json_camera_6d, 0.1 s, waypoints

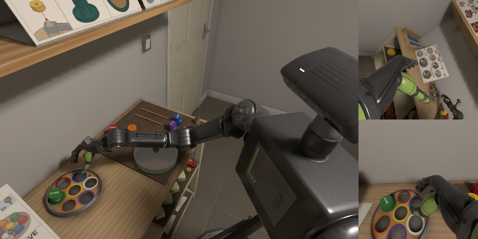R -409 187 838, -49 86 16, -71 -50 50, 54, tips 15 12 125, 24 81 125, 6 82 125, -10 40 66, -22 39 59. L 4 418 274, -63 -45 63, 73 -61 30, 96, tips 15 12 123, 21 -106 124, 4 -106 125, -13 -107 122, -28 -104 102. Base. Camera 795, 4 -76 -64
{"right": {"position": [-0.409, 0.187, 0.838], "rotation": [-0.511, -0.134, -0.849, -0.707, -0.496, 0.504], "gripper": 0.054, "thumb": [0.015, 0.012, 0.125], "index": [0.024, 0.081, 0.125], "middle": [0.006, 0.082, 0.125], "ring": [-0.010, 0.040, 0.066], "little": [-0.022, 0.039, 0.059]}, "left": {"position": [0.004, 0.418, 0.274], "rotation": [-0.250, -0.656, -0.712, 0.734, -0.608, 0.302], "gripper": 0.096, "thumb": [0.015, 0.012, 0.123], "index": [0.021, -0.106, 0.124], "middle": [0.004, -0.106, 0.125], "ring": [-0.013, -0.107, 0.122], "little": [-0.028, -0.104, 0.102]}, "base": [0.000, 0.000, 0.000]}

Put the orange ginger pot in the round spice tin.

{"right": {"position": [-0.363, 0.144, 0.892], "rotation": [-0.535, -0.204, -0.820, -0.640, -0.535, 0.551], "gripper": 0.054, "thumb": [0.015, 0.012, 0.125], "index": [0.024, 0.081, 0.125], "middle": [0.006, 0.082, 0.126], "ring": [-0.010, 0.040, 0.065], "little": [-0.021, 0.039, 0.058]}, "left": {"position": [0.003, 0.419, 0.273], "rotation": [-0.249, -0.656, -0.713, 0.734, -0.608, 0.303], "gripper": 0.096, "thumb": [0.015, 0.012, 0.123], "index": [0.021, -0.106, 0.124], "middle": [0.004, -0.106, 0.125], "ring": [-0.013, -0.107, 0.122], "little": [-0.028, -0.104, 0.102]}, "base": [0.000, 0.000, 0.000]}
